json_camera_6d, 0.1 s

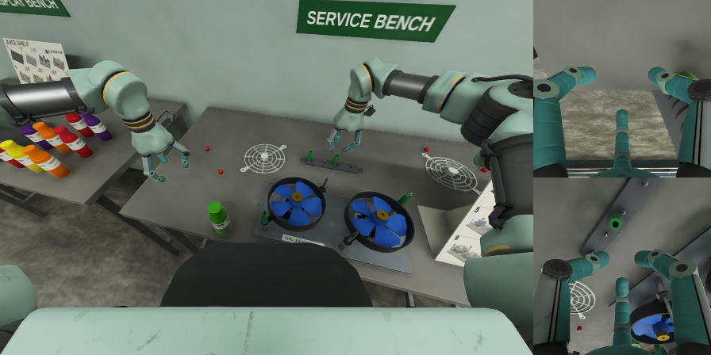R 266 -118 659, -1 62 78, -7 78 -62, 35, tips 0 -26 147, 22 13 147, -22 13 146. L -295 -32 543, 0 62 79, 97 -21 16, 70, tips 0 43 146, 37 -21 146, -38 -21 147. Base. Head 0 52. Camera 583, 0 -62 -79
{"right": {"position": [0.266, -0.118, 0.659], "rotation": [0.998, 0.056, -0.037, -0.067, 0.783, -0.619], "gripper": 0.035, "thumb": [0.000, -0.026, 0.147], "index": [0.022, 0.013, 0.147], "middle": [-0.022, 0.013, 0.146]}, "left": {"position": [-0.295, -0.032, 0.543], "rotation": [-0.260, -0.760, 0.595, 0.966, -0.205, 0.159], "gripper": 0.070, "thumb": [0.000, 0.043, 0.146], "index": [0.037, -0.021, 0.146], "middle": [-0.038, -0.021, 0.147]}, "base": [0.000, 0.000, 0.000], "head": [0.001, 0.902]}

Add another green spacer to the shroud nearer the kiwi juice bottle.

{"right": {"position": [0.291, -0.115, 0.701], "rotation": [0.998, 0.054, -0.039, -0.066, 0.788, -0.613], "gripper": 0.035, "thumb": [0.000, -0.026, 0.147], "index": [0.022, 0.013, 0.147], "middle": [-0.022, 0.013, 0.147]}, "left": {"position": [-0.295, -0.032, 0.543], "rotation": [-0.260, -0.760, 0.596, 0.966, -0.205, 0.159], "gripper": 0.070, "thumb": [0.000, 0.043, 0.146], "index": [0.037, -0.021, 0.146], "middle": [-0.037, -0.021, 0.146]}, "base": [0.000, 0.000, 0.000], "head": [0.001, 0.902]}
